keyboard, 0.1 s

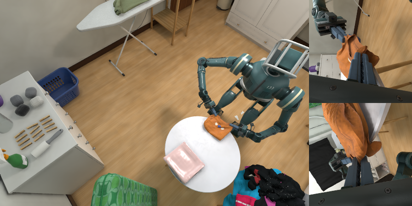R 553 1387 632, 50 39 -77, -12 92 38, 4. L 673 1391 537, -71 35 61, 22 94 -28, 3. Base. Camera 2134, 2 88 47, 100 -2 0

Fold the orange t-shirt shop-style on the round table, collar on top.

R> f1 z2 L> x3
